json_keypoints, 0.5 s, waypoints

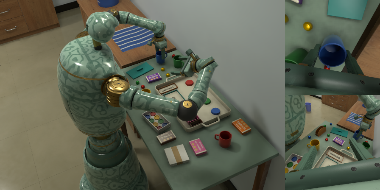R 457 -102 1074, -35 84 -41, 79 50 35, 84. L 548 297 865, 0 -2 -100, -9 100 -2, 60. Base. Camera -180 -1286 2110, 25 70 -67, 90 -42 -10
{"right": {"points": [498.7, -202.9, 1123.0, 415.5, -127.9, 1055.5, 497.6, -75.8, 1092.4]}, "left": {"points": [548.1, 298.4, 984.6, 544.0, 336.5, 864.0, 551.0, 256.6, 865.3]}, "base": [0.0, 0.0, 0.000]}

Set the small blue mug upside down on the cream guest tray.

{"right": {"points": [484.1, -193.1, 1058.1, 424.6, -76.7, 1059.0, 527.9, -70.3, 1048.9]}, "left": {"points": [557.9, 268.5, 1038.6, 505.9, 249.3, 926.5, 540.3, 190.2, 942.8]}, "base": [-0.7, -0.4, 0.000]}
